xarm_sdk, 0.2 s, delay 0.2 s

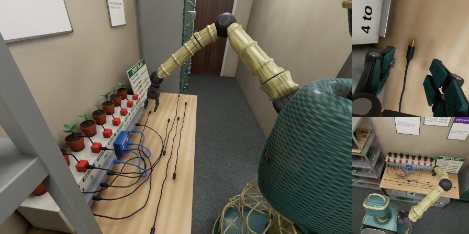R 821 -469 63, 22 0 -98, -98 -1 -22, 59. Base. Camera 488 494 652, 13 -82 -55, -98 -17 3
arm.set_servo_cartesian([821.1, -468.8, 63.2, -167.2, 0.0, -89.5])
arm.set_gripper_position(451)
base.move(0.0, 0.0, 0.0)

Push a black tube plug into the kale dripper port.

arm.set_servo_cartesian([831.8, -464.4, 28.6, -167.1, -0.1, -85.6])
arm.set_gripper_position(156)
